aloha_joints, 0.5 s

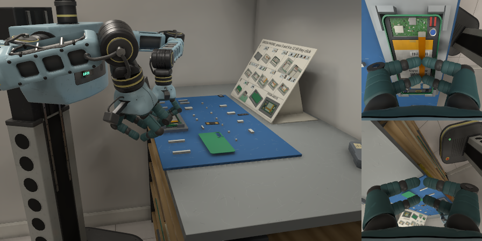R joints 77 85 -67 112 108 -88 -140, 418 -321 139, 7 33 -94, -98 19 0, 4, tips 19 -10 109, 19 10 109, -19 9 109, -19 -10 109. L joints 84 46 -94 133 -99 86 -69, 326 113 22, 0 0 -100, -91 -41 0, 0, tips 19 8 109, 19 -8 109, -19 -8 109, -19 8 109. Torso joints 652. Base. Camera 651 -918 401, -23 91 -33, 97 24 -1
[1.466, 0.810, -1.645, 2.315, -1.725, 1.508, -1.205, 0.00, 0.019, 0.008, 0.109, 0.019, -0.008, 0.109, -0.019, -0.008, 0.109, -0.019, 0.008, 0.109, 1.351, 1.475, -1.161, 1.956, 1.891, -1.533, -2.452, 0.03, 0.019, -0.010, 0.109, 0.019, 0.010, 0.109, -0.019, 0.009, 0.109, -0.019, -0.010, 0.109, 0.652, 0.000, 0.000, 0.000]

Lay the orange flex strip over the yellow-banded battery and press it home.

[1.466, 0.811, -1.645, 2.315, -1.725, 1.508, -1.205, 0.06, 0.019, 0.012, 0.109, 0.019, -0.011, 0.109, -0.019, -0.011, 0.109, -0.019, 0.011, 0.109, 1.351, 1.475, -1.161, 1.956, 1.891, -1.533, -2.452, 0.03, 0.019, -0.010, 0.109, 0.019, 0.011, 0.109, -0.019, 0.010, 0.109, -0.019, -0.010, 0.109, 0.652, 0.000, 0.000, 0.000]
